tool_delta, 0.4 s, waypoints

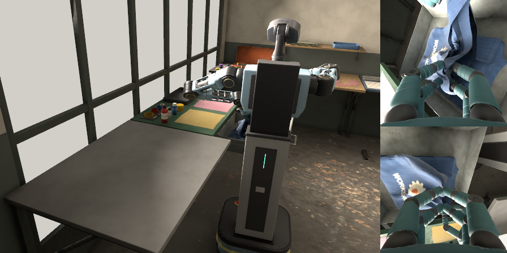R 535 671 1815, -23 96 -13, -34 -20 -92, 0, tips 19 -8 129, 19 6 128, -19 4 127, -19 -5 128. L 426 729 1836, 50 74 45, 4 50 -86, 0, tips 19 11 129, 19 -5 128, -19 -7 128, -19 8 129. Base. Camera 1512, 1 40 91, 100 -3 0

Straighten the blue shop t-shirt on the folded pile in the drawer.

R501500501497498500500t500524485i500467475m500469476r500531476 L502506499495501503500t500477487i500532475m500533475r500466475 B500500500
